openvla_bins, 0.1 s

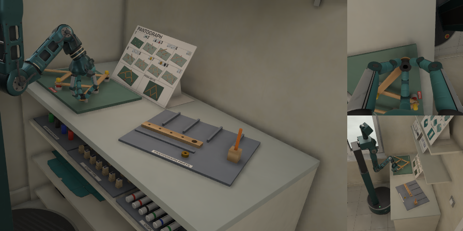R -365 -84 1348, -12 89 43, -99 -10 -7, 22, tips 0 -18 152, 17 10 152, -17 10 152. Base. Camera 1393, 12 -90 -43

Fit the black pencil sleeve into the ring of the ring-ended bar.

128 128 128 128 128 128 13 128 125 129 131 130 130 125 130 130 128 128 128
